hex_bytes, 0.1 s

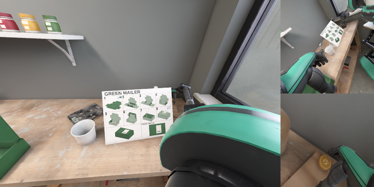R 327 486 751, 0 100 8, -3 -8 100, 96, tips 15 -12 123, 21 105 124, 4 106 126, -12 107 122, -28 104 102. L -537 192 -7, 15 99 6, -59 14 -80, 76, tips 15 -1 125, 21 -92 126, 4 -92 125, -13 -93 122, -28 -94 108. Base. Head -48 28. Camera 524, 2 50 87, 100 -4 0

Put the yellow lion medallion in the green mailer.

8017FD8438277F67FF00080080080080080080080080080080080080080080080080080080080080080034F800800800800800800800800800800800800800800800800800800800800
